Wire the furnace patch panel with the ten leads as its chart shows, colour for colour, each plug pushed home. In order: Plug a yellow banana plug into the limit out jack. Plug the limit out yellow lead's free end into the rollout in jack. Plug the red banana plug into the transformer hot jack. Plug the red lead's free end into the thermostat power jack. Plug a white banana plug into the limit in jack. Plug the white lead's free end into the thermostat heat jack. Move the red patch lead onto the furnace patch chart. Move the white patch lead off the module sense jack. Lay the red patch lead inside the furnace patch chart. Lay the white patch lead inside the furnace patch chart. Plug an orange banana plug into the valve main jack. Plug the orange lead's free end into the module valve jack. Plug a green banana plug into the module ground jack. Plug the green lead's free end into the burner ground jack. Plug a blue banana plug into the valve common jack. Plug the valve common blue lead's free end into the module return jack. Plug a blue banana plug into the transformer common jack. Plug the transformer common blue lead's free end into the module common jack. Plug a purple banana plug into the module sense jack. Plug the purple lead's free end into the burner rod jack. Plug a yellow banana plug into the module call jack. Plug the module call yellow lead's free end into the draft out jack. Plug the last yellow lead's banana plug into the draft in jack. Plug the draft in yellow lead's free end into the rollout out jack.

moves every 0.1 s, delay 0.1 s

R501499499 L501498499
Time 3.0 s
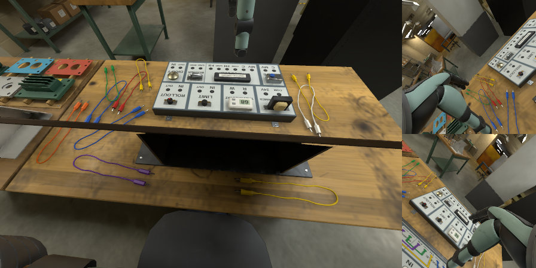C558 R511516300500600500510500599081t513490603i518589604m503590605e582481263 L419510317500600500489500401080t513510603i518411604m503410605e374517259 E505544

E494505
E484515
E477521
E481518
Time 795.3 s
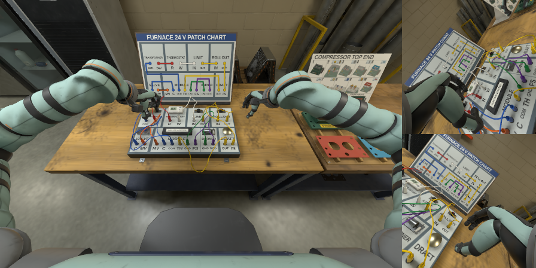C553 R547589345479598504502496600039t512514605i520565606m505566605e617559281 L457585341503600501462502407024t513486590i513435591m505464562e383559286 E500549

R505492486497500504500 L494500500498486492500
R503496493498500502500 L494500500498486491500
R501498498 L494501499498487491500
L495501499498488493500
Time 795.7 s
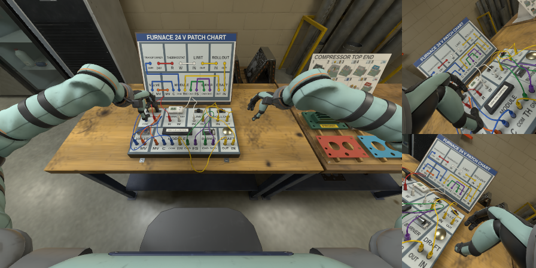C553 R549586340474597501502500600039t512514605i520565606m505566605e622555275 L455586342517599499484502401024t513486590i513435591m505464562e381559283 E500549

L496500499498489494500
L497499499499492496500
L498499499500496497500
hold
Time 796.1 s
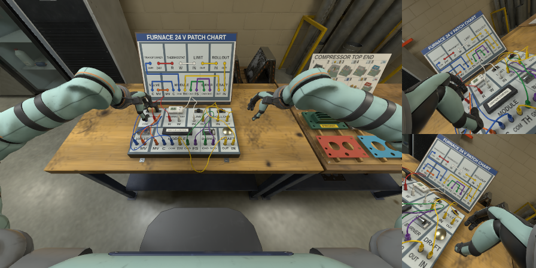C553 R549586340474597500502500600039t512514605i520565606m505566605e622555275 L454586342525597500498500400024t513486590i513435591m505464562e379559281 E500549

hold
hold
hold
hold
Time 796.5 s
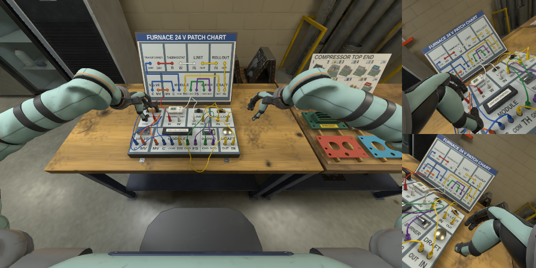C553 R549586340474597500502500600039t512514605i520565606m505566605e622555275 L454586342526597500498500400024t513486590i513435591m505464562e379559281 E500549

hold
hold
hold
hold
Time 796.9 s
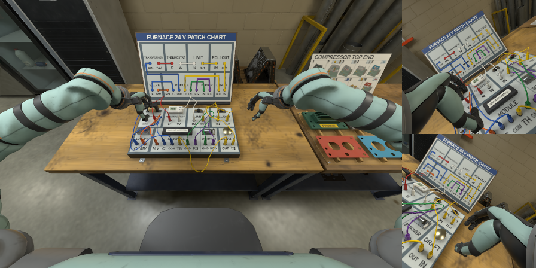C553 R549586340474597500502500600039t512514605i520565606m505566605e622555275 L454586342526597500498500400024t513486590i513435591m505464562e379559281 E500549

done
